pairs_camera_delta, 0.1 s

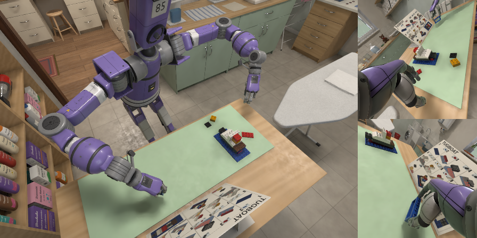R -99 301 749, 3 62 78, 97 18 -18, 37, tips 14 11 124, 15 84 125, 6 44 63, -10 42 56. L 387 -124 1007, 3 61 79, 15 -78 60, 46, tips 16 -16 124, 24 -77 126, 6 -77 125, -10 -41 66. Base. Camera 1729, -3 -62 -79

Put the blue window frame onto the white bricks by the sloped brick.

R: position x=+43 y=-34 z=+11 rotation rx=+0.3 ry=-3.3 rz=-4.4 grip=-15 thumb thumb_x=+3 thumb_y=+31 thumb_z=-6 index index_x=+3 index_y=-31 index_z=-6 middle middle_x=+0 middle_y=+1 middle_z=-1 ring ring_x=+0 ring_y=+1 ring_z=-1 | L: position x=+0 y=+0 z=+0 thumb thumb_x=+0 thumb_y=+0 thumb_z=+0 index index_x=+0 index_y=+0 index_z=+0 middle middle_x=+0 middle_y=+1 middle_z=+0 ring ring_x=+0 ring_y=+0 ring_z=+0
